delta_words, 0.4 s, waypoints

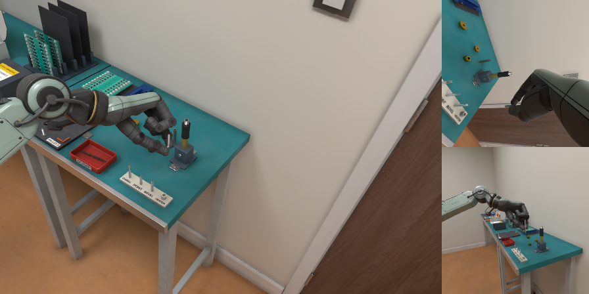R -54 532 549, 65 73 -18, 44 -17 88, 0, tips 19 47 148, 22 68 150, 8 53 81, -13 49 71. Camera 702, 9 69 72, 99 -13 0

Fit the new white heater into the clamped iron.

R right 21 up 29 away 82 ccw 7 open 1t501505498i501496499m500500500r500500500
